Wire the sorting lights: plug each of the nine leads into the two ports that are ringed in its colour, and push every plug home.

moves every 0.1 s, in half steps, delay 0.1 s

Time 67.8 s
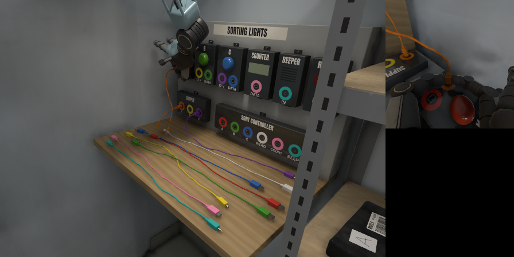C524 R485551520477555580453421540010t500479657i530626655m500512661r470620661e452426408

R527498408483520490500t500494501i500499501m500511499r500503498
R536508399477524490500t500496500m500509499r500504497
R542516400475524492500t500499500m500504500
R546524402475524493500t500502500m500501500
R548528402475524493500r500501499
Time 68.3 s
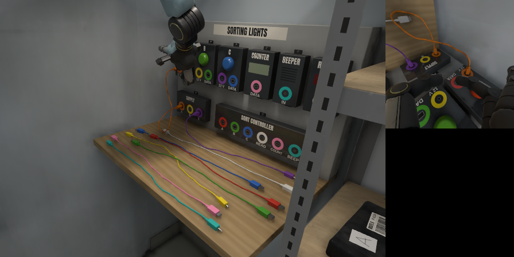C524 R493553497495568573456433560024t500474657i530625656m500522660r470623658e448413401

R548530404477528494500
R545532406478530494500
R543536406478532496500r500502498
R541540406478532498500
R541540406480534498500
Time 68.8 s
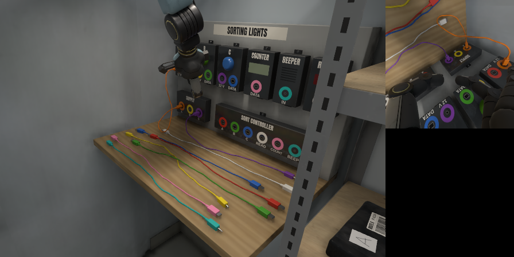C524 R504561472514580558472447580023t500476658i530625656m500522660r470623659e446407398

R541542406480534498500r500503497
R539544407480534498500
R541546410480536498500
R541548410480536500500e500522522
R543546410480536500500
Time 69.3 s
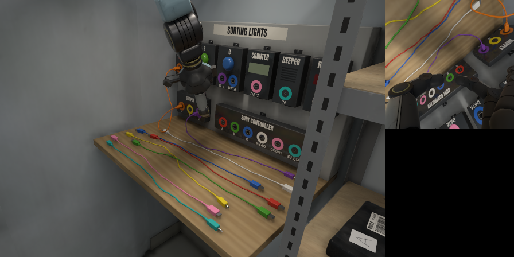C524 R515572448529588538498461592023t500476658i530625656m500522660r470622659e445409400

R547546412482536500500
R549546414482538502500
R552546417484536502500
R556546417484536502500
R558548419484536502500
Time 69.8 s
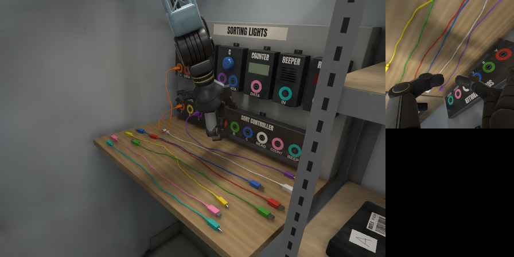C524 R527584425535593514528475593023t500476658i530625656m500522660r470622659e452416399

R562546422484538500500
R566548424484536498500
R563550432484536498500
R560554440484536498500e552566485
R556556445486536501500e554572481
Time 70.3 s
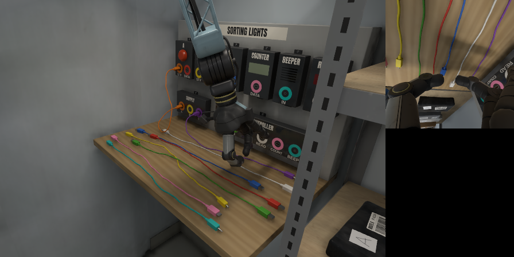C524 R542597406535593490557488581023t500476658i530625656m500522660r470622659e467428394

R542552462488526503500e544564486
R524540480494514503500
R509524495498506500500
hold
hold
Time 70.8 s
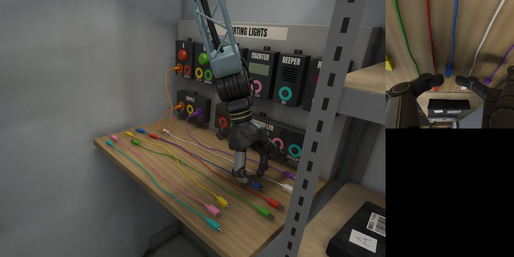C524 R550607398530593478570494571023t500476658i530625656m500522660r470622659e477442390

hold
hold
R489508507500512502500
R481516514498524502500
R485522513498520502500
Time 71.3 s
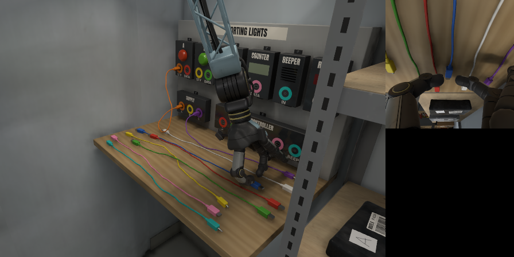C524 R548608399528593476574495567023t500476658i530625656m500522660r470622659e476443391

R495520508
R500518498
R500516498
R500510500
Ri500499502
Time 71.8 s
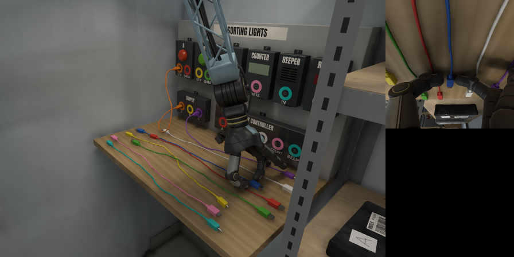C524 R547612400527593474578495563023t500476658i530626655m500522660r470622659e477448393

Ri500498502
hold
hold
Rt500503500m500497500r500503497
Rt500505500m500495500
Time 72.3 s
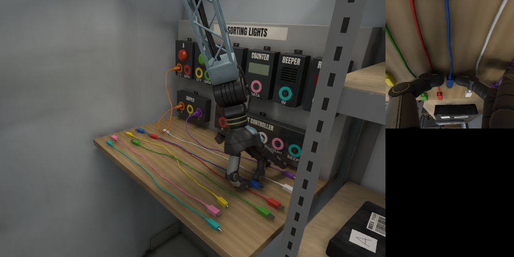C524 R547612400528593475578494563022t500476657i530625657m500522660r470622659e477447394

Rm500495500
Rt500504500m500495500r500503497
Rt500503500m500495500
Rt500502499m500494497r500503497
Rt500510494i500497503m500482489r500500499
Rt500518489i500493506m500471480r500497503
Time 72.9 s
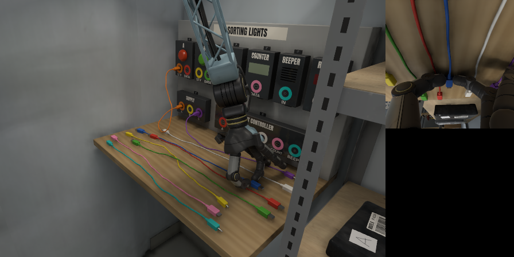C524 R547612400528593475578494563012t500480658i530624657m500516660r470621660e476447394

Rt500520488i500489509m500470479r500494505
Ri500490508r500494505
Ri500492507m500470479r500493505
Rr500494504
Rt500519488m500469478r500496503
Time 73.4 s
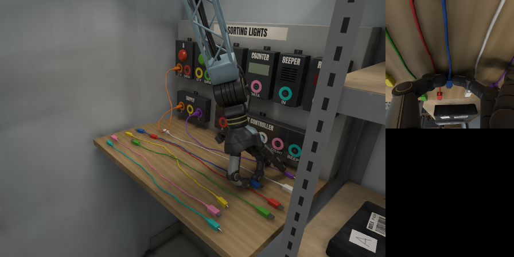C524 R547612401528593475578494563009t500482657i530624658m500515659r470612667e476447394

Ri500502498r500509493
Rr500512491
Rr500507494
Ri500502498r500507494
Rr500508492
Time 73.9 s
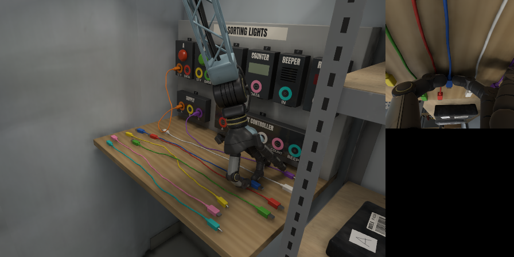C524 R547612400528593475578494563009t500482657i530625657m500515659r470618663e476447394

hold
hold
hold
hold
hold
R496488502498494502500
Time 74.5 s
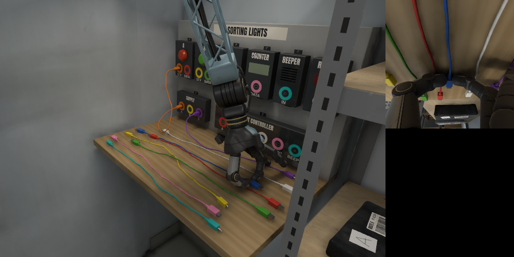C524 R547612400528593475578494563009t500482657i530626656m500515659r470626655e476448394

R494474503500486502500
R487464507500474502500
R481466510500466502500
R476470516498460502500
R476476518498460502500
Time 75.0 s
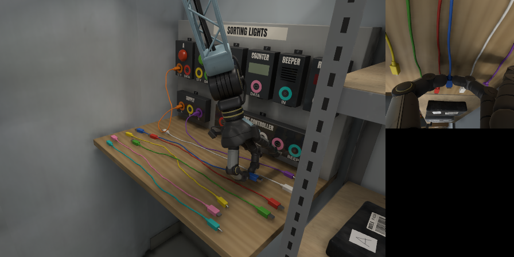C524 R544606402531593480564495577009t500482657i530625657m500515659r470626655e474440393

R480482518500460500500
R484486519500462500500
R488488521500462500500
R492490521500462500500
R494492522500460500500
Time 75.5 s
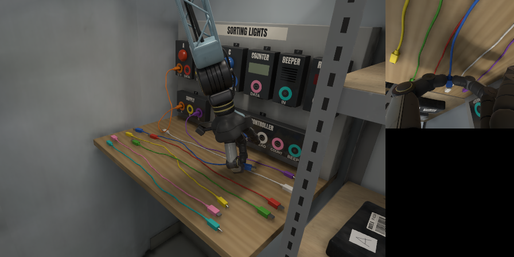C524 R540602407536593492534496594009t500482657i530625657m500515659r470626655e468434397

R498492524500460500500
R501492526502462500500
R503492526502462498500
R503494526502462498500
R501494534500460500500e489502513
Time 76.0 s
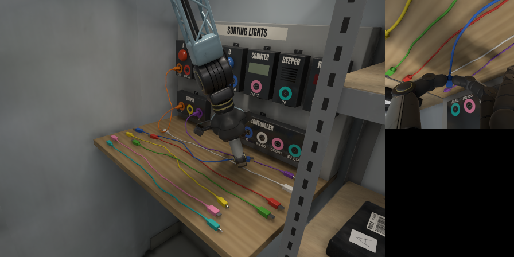C524 R540600414537593505499495600009t500482657i530625657m500515659r470626655e464432400

R504492537500460500500e498500500
R504490539502460500500e503498494
R502488546502462498500e509496487
R501486552500462500500e512494485
R501488556500462500500e507500495
